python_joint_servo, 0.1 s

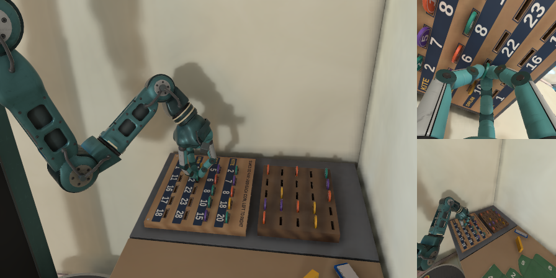R joints -59 9 115 -30 -93 -142, 322 291 39, 2 0 -100, -98 -19 -2, 0, tips 0 -12 152, 6 3 152, -6 3 152. Torso joints 523. Base. Camera 679 -511 628, -32 81 -49, 94 35 -4
arm.servo_j([-1.027, 0.156, 2.009, -0.516, -1.627, -2.476])
arm.gripper.move(0.000)
arm.move_thumb(0.000, -0.012, 0.152)
arm.move_index(0.006, 0.003, 0.152)
arm.move_middle(-0.006, 0.003, 0.152)
torso.move(0.523)
base.move(0.000, 0.000, 0.000)

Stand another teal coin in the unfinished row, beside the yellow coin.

arm.servo_j([-1.027, 0.148, 1.994, -0.515, -1.607, -2.465])
arm.gripper.move(0.003)
arm.move_thumb(0.000, 0.003, 0.144)
arm.move_index(-0.011, -0.006, 0.139)
arm.move_middle(0.012, -0.007, 0.139)
